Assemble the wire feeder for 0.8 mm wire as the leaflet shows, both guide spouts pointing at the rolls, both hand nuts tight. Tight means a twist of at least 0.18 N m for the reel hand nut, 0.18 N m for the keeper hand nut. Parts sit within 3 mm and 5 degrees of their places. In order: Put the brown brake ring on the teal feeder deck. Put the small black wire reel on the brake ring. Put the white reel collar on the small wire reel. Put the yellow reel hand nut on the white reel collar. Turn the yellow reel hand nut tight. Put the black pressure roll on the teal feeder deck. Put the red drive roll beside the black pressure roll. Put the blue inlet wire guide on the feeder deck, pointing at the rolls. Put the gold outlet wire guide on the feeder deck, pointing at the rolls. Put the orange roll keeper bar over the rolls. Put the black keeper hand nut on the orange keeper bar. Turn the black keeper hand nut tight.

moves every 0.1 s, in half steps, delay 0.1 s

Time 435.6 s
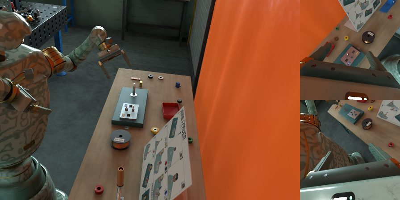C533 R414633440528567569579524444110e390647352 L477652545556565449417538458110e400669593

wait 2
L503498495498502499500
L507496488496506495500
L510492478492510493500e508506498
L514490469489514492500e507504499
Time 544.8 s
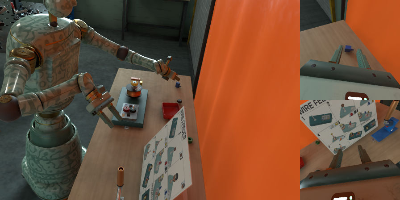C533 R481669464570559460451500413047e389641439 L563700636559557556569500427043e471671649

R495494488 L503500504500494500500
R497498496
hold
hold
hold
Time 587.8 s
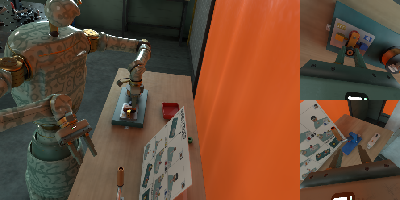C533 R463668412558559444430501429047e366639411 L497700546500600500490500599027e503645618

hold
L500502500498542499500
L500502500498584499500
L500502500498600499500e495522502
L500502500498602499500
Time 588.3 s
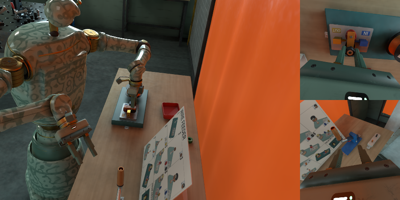C533 R462668412558559444430501429047e366640411 L497700546500600500530500595027e503646618

L500502500498602499500
L500502500498604499500
L500502500500602500500e494526499
L502502501500602500500
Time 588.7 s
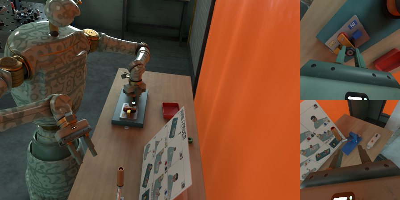C533 R462668412558559444430501429047e366639411 L497700546500600500588500547027e502650618

L502502501498602499500
L502502501498602499500
L502502501500602500500
L504502502500602500500e492526498
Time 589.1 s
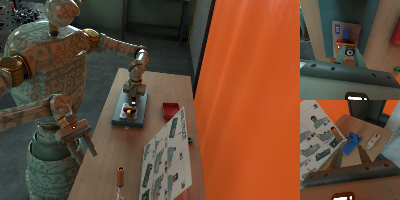C533 R462668412558559444430501429047e366639411 L496700546500600500596500472027e501655618

L504502502498602499500
L504502502498602499500
L504502502501602498500
L506502501499604497500e490530493
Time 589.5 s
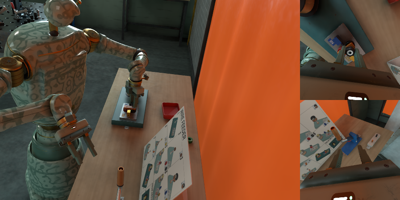C533 R462668412558559444430501429047e366639411 L496701546500600500550500413027e499659617

L506502501499602497500
L506502501499602497500
L506502501499602497500
L506502501499602497500
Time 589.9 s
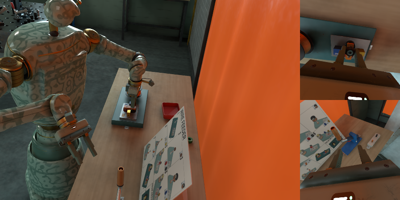C533 R462668412558559444430501429047e366639411 L496701546500600501475500403027e497664616

L507502499498602499500e492516498
L507502499498602499500e496508500
L505502498499602497500e497506501
L505502498498602499500e497506501
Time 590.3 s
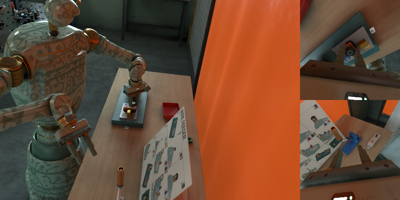C533 R462668412558559444430501429047e366639411 L496701546500600501414500448027e496667615

L505502498498602499500e499504502
L505502498498596499513
L505502498498562499500e497506501
L505502498498516499500
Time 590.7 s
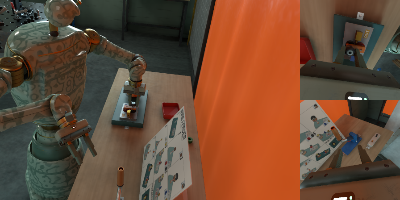C533 R462668412558559444430501429047e366639411 L497701546500600501401500517040e496668615

L499500502498460499500
L497498501500416500500
L498498499500398500500
L500500500500396500500e508478507
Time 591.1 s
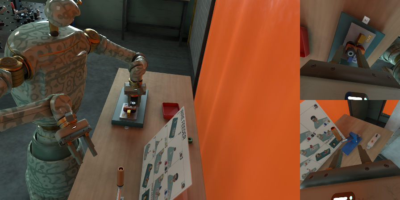C533 R462668412558559444430501429047e366639411 L497701545500600500402500478040e497665616

L499500502500396500500
L499498502500396500500
L499498502500396500500
L499500502500396500500e504482505
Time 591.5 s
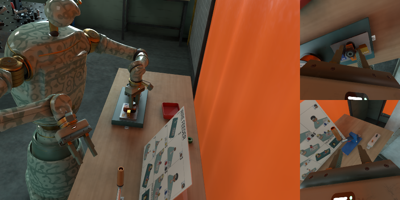C533 R463668412558559444430501429047e366639411 L497701546500600500447500415040e499659617

L497500501500396500500
L497498501500396500500
L498498499500396500500
L500498500500394500500
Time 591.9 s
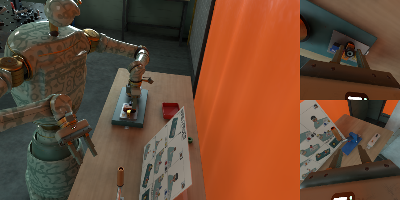C533 R463668412558559444430501429047e366639411 L497701546501600500524500403040e501655618

L499500502499396502500e504486502
L497500501499396502500
L498498499500396500500
L498498499500396500500
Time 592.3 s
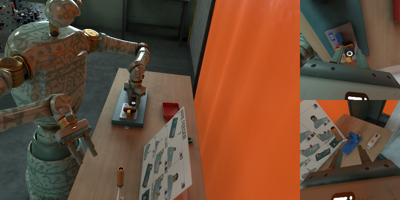C533 R463668412558559444430501429047e366640411 L497701546500600500586500450040e502651618

L497498501500396500500
L499498502500394500500
L500500500500394500500e503488499
L498500499500396500500
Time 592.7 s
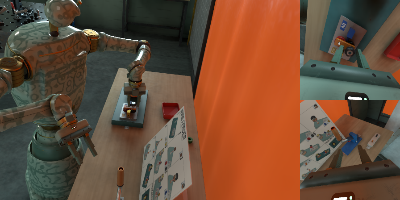C533 R463668412558559444430501429047e366640411 L497701546501600500596499527040e503646618

L498498499499396502500
L497498501499402502460
L499500502500440500500
L500500500500480500500
